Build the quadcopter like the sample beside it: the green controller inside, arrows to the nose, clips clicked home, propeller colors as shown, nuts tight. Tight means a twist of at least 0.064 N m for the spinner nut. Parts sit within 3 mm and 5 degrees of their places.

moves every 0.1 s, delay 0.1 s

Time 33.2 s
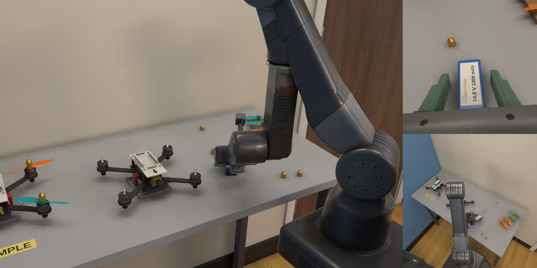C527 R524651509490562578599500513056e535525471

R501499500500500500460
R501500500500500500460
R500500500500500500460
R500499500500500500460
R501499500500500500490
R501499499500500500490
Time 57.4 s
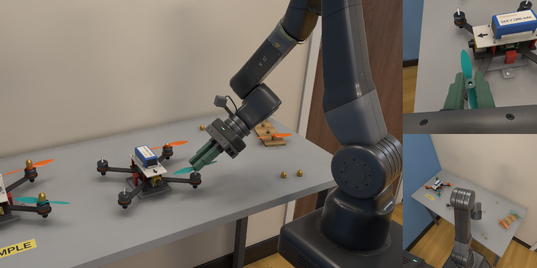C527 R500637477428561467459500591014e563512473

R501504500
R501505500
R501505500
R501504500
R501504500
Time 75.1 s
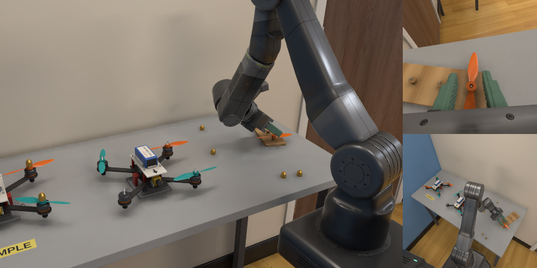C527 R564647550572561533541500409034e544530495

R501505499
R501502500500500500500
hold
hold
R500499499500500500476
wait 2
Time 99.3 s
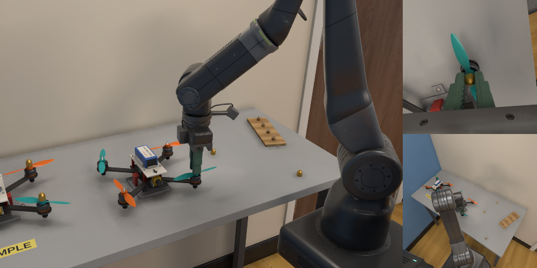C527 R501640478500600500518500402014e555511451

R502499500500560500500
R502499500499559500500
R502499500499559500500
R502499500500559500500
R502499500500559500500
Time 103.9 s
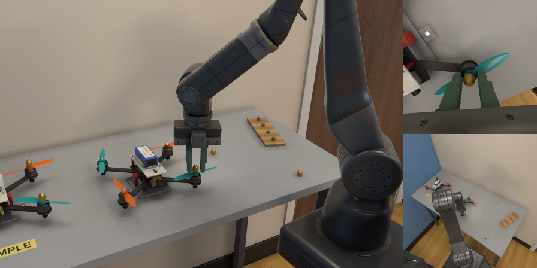C527 R501640478500600500599500516022e555511451

hold
hold
R500500500500500500487
hold
hold
hold
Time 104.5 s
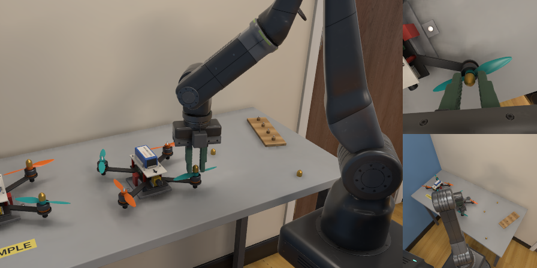C527 R501640478500600500598500521014e555511451

R501499500500504500500
R501499500500525500500
R501499500500547500500
R502499500500557500500
R502499500500559500500
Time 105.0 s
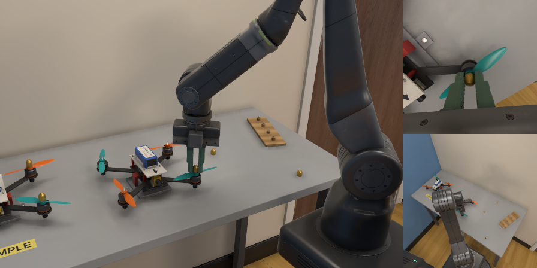C527 R501640478500600500599500484014e555511451

R502499500500559500500
R502499500500559500500
R502499500500559500500
R502499500500559499500
R502499500500560499500
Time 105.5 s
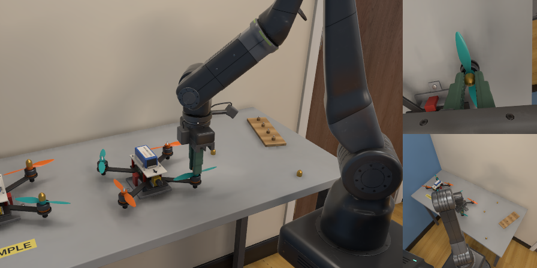C527 R501640478500600500529500404014e555511451

R502499500500560500500
R502499500500559500500
R502499500500559500500
R502499500500559500500
R502499500500559500500
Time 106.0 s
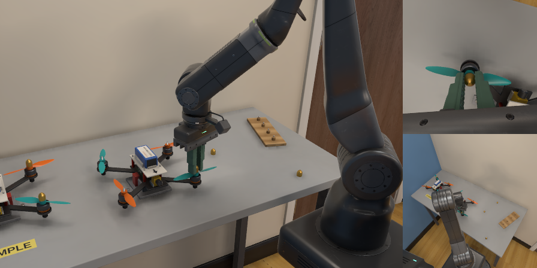C527 R501641478500600500426500433014e555511451

R502499500500559500500
R502499500500559500500
R502499500500559500500
R502499500500560500500
R501499500500560500500
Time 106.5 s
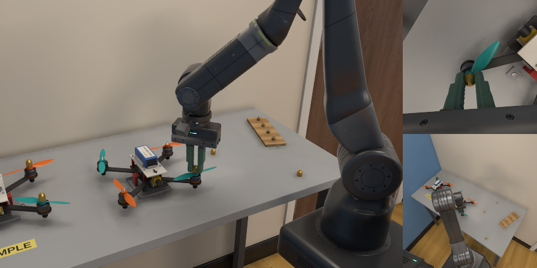C527 R501641478500600500407500537014e555511451

R501499500500559500500
R501499500500559500500
R501499500500555500500
R501499500500534500500
R501499500500512500500
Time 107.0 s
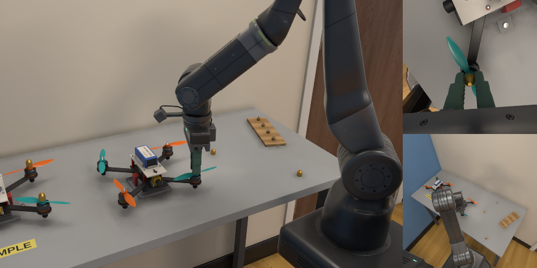C527 R501641478500600500491500600014e554511451

hold
hold
R501499500500500500510
R501499500500500500508
hold
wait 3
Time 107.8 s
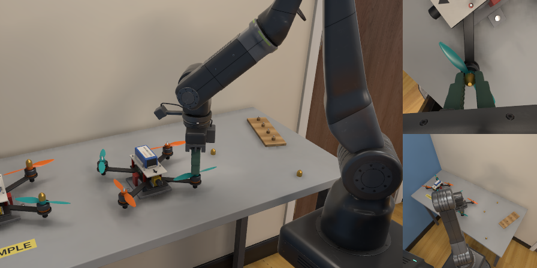C527 R501641478500600500502500600021e554511451

R501499500500496501500
R501499500500475501500
R501500500500453500500
R501500500500443500500
R501500500500441500500
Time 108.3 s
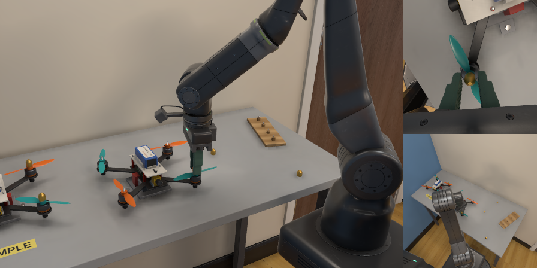C527 R501640478500600500466500594022e555511451

R501499500500441500500
R501499500500441500500
R501500500500441500500
R501500501500441500500
R501500500500440500500
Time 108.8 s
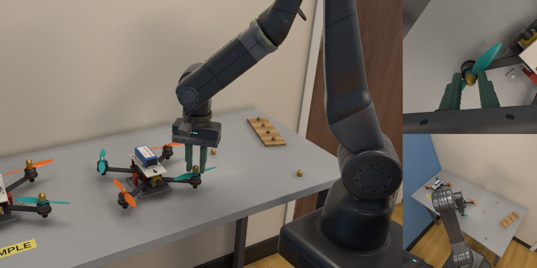C527 R501640478500600500401500510022e555511451

R501499500500441500500
R501499500500441500500
R501499500500441500500
R501500500500441500500
R501500500500441500500
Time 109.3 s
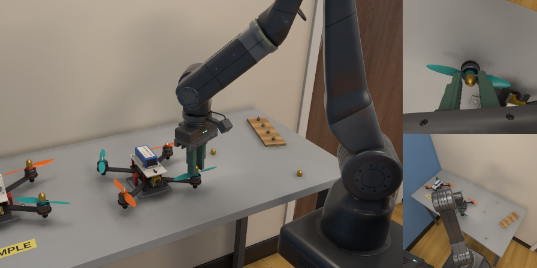C527 R501640478500600500448500415022e555511451

R501500500500441500500
R501499500500441500500
R500499500500441500500
R500499501500441501500
R501500501500441501500
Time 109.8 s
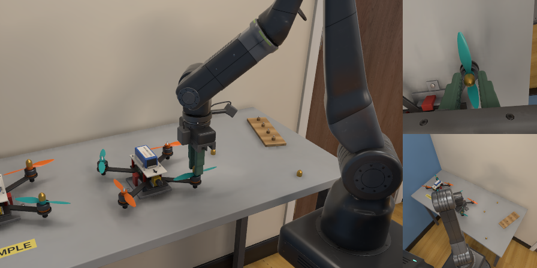C527 R501640478500600500554500416022e555511451

R501500500500441500500
R501499499500440500500
R501499500500445500500
R501500500500466500500
R501500500500488500500
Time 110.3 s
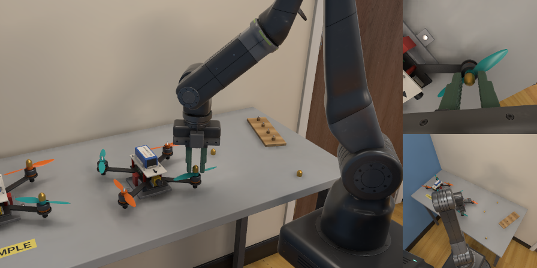C527 R501640478500600500599500510022e555511451

hold
hold
R501499500500500500487
hold
hold
hold
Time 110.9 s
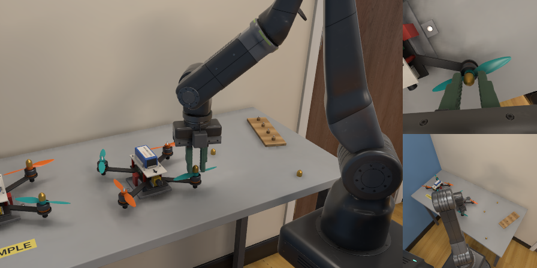C527 R502640478500600500598500521020e555511451

hold
hold
R501500500500504500495
R501500500500525500500
R501500501500547500500
R501500501500557500500
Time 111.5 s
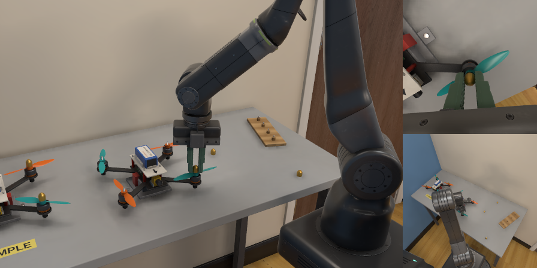C527 R501640478500600500600500495014e555511451

R502500501500559500500
R502500500500559500500
R502500500500559500500
R502500500500559500500
R502500500500560499500
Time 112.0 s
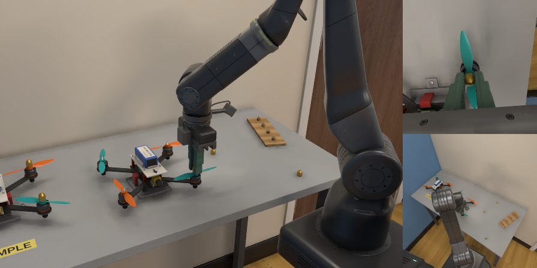C527 R501640478500600500540500408014e555511451

R502500500500560499500
R502500500500559500500
R502500500500559500500
R502500500500559500500
R502500500500559500500
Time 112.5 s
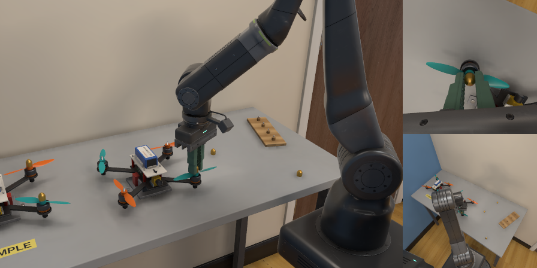C527 R501640478500600500434501425014e555511451

R502500500499559500500
R502500500499559500500
R502500500500559500500
R502499500500559500500
R502499500500559500500
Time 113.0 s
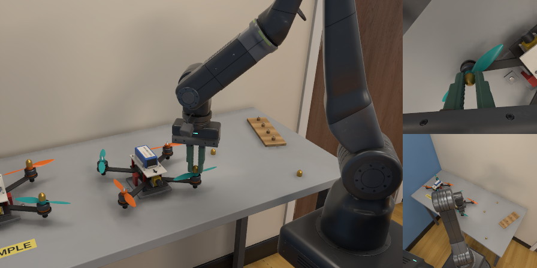C527 R501640478500600500404500527014e555511451

R501499500500560500500
R501499500500560500500
R501499500500559500500
R501499500500555500500
R501499500500534500500
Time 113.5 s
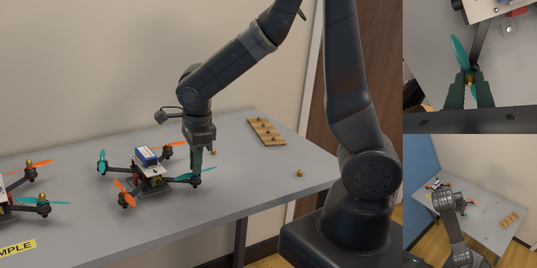C527 R501641478500600500482500598014e555511451

R501499500500512500500
hold
hold
R501499500500500500510
R501499500500500500508
hold
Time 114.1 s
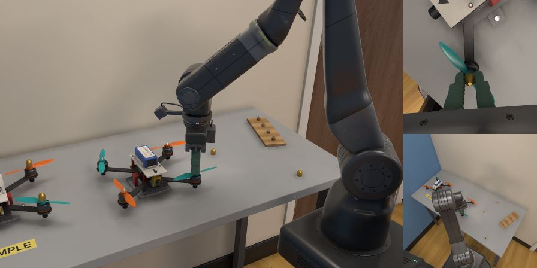C527 R501641478500600500502500600014e555511451

hold
R501500500500495500500
R501500500500475500500
R501500500500453500500
R501500500500443500500
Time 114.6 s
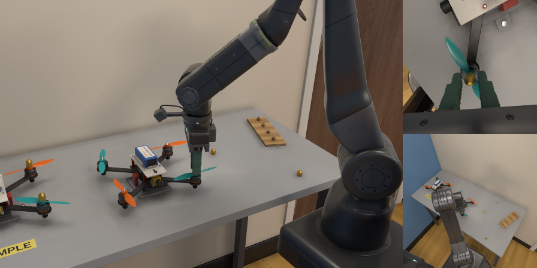C527 R501641478500600500476500597022e555511451

R501500500499441500500
R501499500499441500500
R501499501500441500500
R501500500500441500500
R501500500500441500500
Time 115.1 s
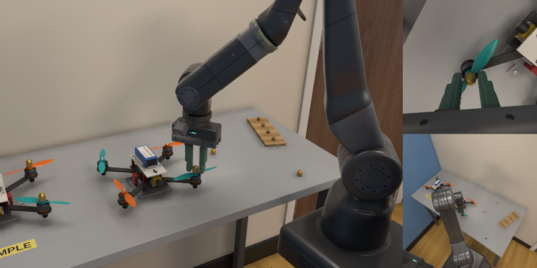C527 R501641478501600500402501521022e555511451

R501499500500441501500
R501499500500441501500
R501500500500441500500
R501500500500440500500
R501499500500440500500
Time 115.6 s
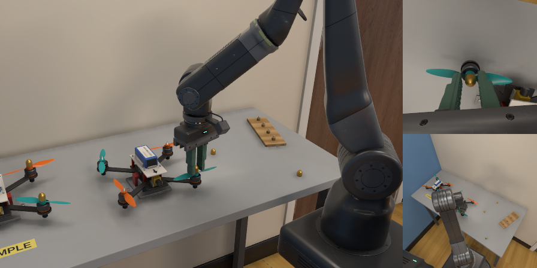C527 R501641478500600500439500421022e555511451

R501499500500441500500
R500500500500441500500
R500500500501441500500
R501499500501441500500
R501499500500441500500
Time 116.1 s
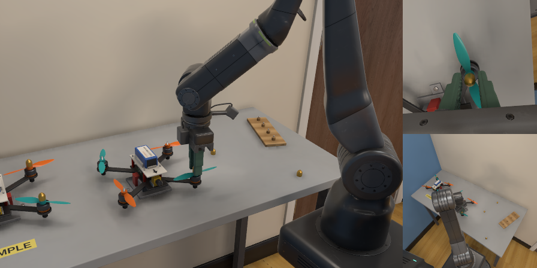C527 R501641478500600501545500411022e555511451

R501500501500441500500
R501500501500441500500
R501499500500441500500
R501499500500445500500
R501500500500466500500
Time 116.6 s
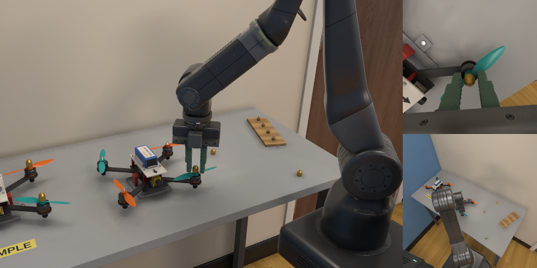C527 R501641478500600500600500501022e555511451

R501500500500488500500
hold
hold
R501499500500500501478
hold
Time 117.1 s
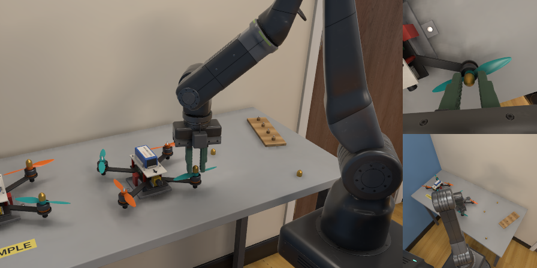C527 R501641478500600500598500521022e555511451

hold
hold
hold
hold
R501500500500505499500
R501500500500525499500
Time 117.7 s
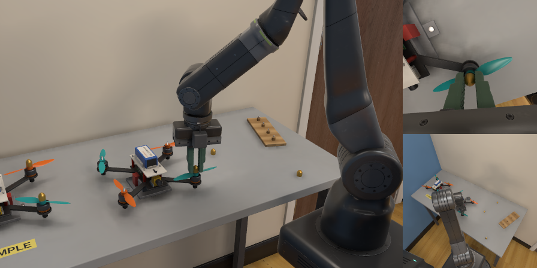C527 R501641478499600500598501520014e555511451

R502500500500547500500
R502500500500557500500
R502500500499559500500
R501500500499559500500
R501500500500559500500
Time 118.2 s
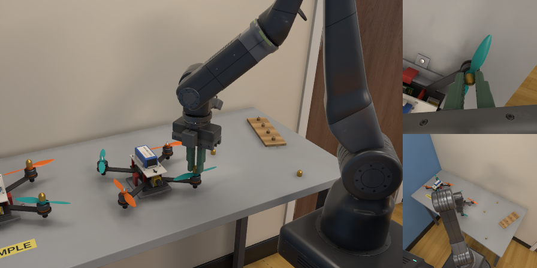C527 R501641478500600500582501443014e555511451

R501500500500559500500
R501500500500559500500
R502500500500559500500
R502500500499559500500
R502500500499560500500
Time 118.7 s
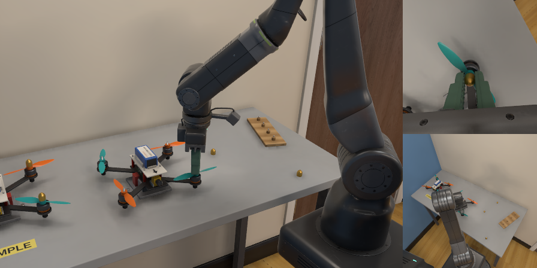C527 R501641478500600501485501401014e555511451

R502499500500560500500
R502499500500559500500
R502499500499559500500
R502499500499559500500
R502499500500559500500
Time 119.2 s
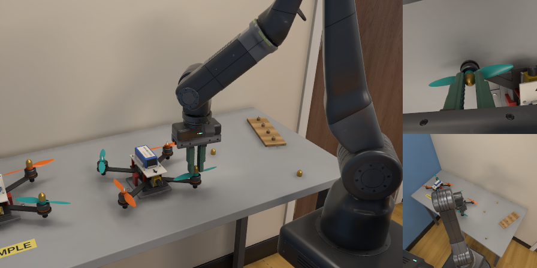C527 R501641478500600500404500472014e555511451

R502499500500559500500
R502499500500559500500
R502499500500559500500
R502499500500559500500
R502499500500560500500
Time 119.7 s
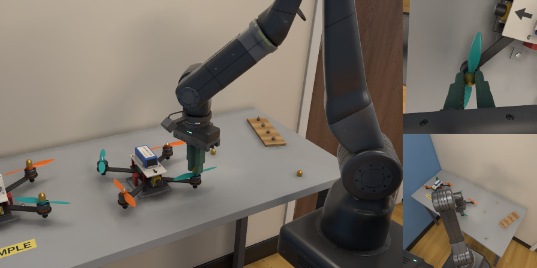C527 R501641478500600500432500574014e555511451

R501499500500556500500
R501499500500535500500
hold
hold
hold
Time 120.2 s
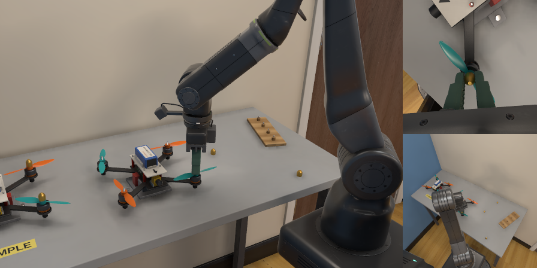C527 R502641478500600500501500600014e555511451

R501499500500501500522
hold
hold
hold
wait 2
R500495500
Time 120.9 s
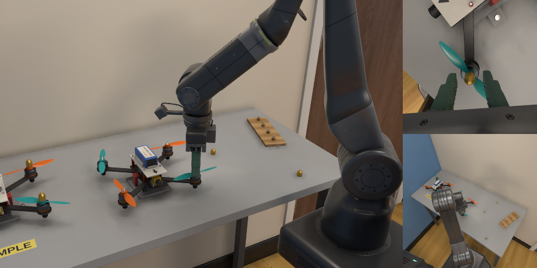C527 R502640478500600500502500600036e555511451

R500486500
R509481503500492501500
R524485507500479500500
R535491511500468500500
R541497513500460500500
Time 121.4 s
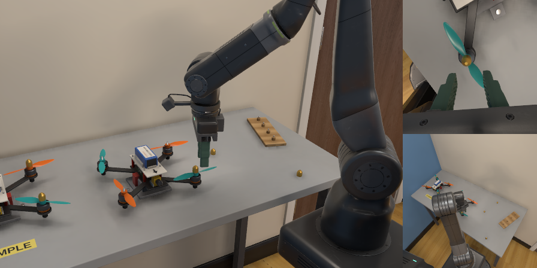C527 R508634480500600500481500598036e563508450

R544501514500456500500
R543503514500456500500
R542504513500456499500
R542505513501457499500
R541506513501458500500
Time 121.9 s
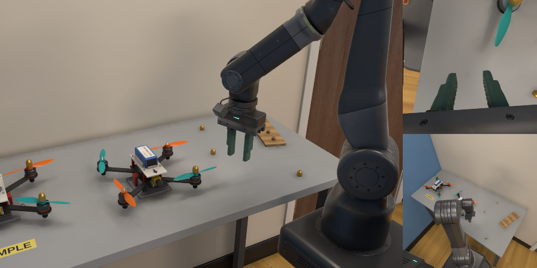C527 R531635488500600499415500553036e576505451

R540507513500459500500
R540507513500460499500
R540508513501460499500
R540510513501461500500
R539511513500463500500
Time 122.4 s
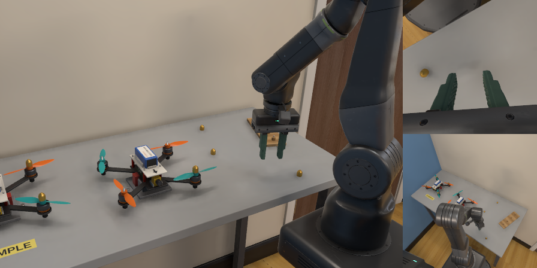C527 R553639495500600500402500479036e582505451

R537512512500466499500
R535514511501470499500
R529514510501477499500
R522514508500486499500
R514510505500493499500
